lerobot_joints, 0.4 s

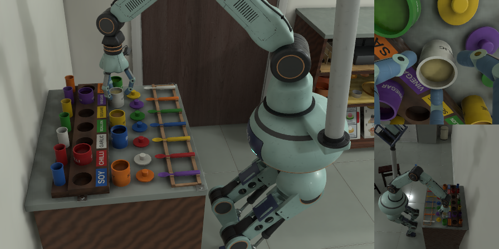R joints 21 32 90 5 49 -139, 492 -191 55, 0 0 -100, -44 90 0, 57, tips 0 -36 147, 31 18 147, -32 18 146. Torso joints 224. Base. Camera 508 1052 776, -18 -80 -57, -98 19 4
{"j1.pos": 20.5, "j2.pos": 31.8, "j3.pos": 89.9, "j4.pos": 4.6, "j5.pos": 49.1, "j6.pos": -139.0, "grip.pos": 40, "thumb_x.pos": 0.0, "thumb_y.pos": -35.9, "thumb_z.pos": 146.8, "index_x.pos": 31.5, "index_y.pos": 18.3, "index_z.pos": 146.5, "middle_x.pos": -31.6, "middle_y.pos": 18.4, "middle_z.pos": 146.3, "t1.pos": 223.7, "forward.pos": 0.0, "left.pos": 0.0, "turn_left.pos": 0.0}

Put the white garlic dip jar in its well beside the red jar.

{"j1.pos": 20.5, "j2.pos": 32.2, "j3.pos": 90.1, "j4.pos": 4.6, "j5.pos": 48.4, "j6.pos": -139.1, "grip.pos": 20, "thumb_x.pos": 0.0, "thumb_y.pos": -12.6, "thumb_z.pos": 139.2, "index_x.pos": 4.2, "index_y.pos": 2.0, "index_z.pos": 135.0, "middle_x.pos": -4.9, "middle_y.pos": 2.7, "middle_z.pos": 135.7, "t1.pos": 223.6, "forward.pos": 0.1, "left.pos": -0.1, "turn_left.pos": 0.0}
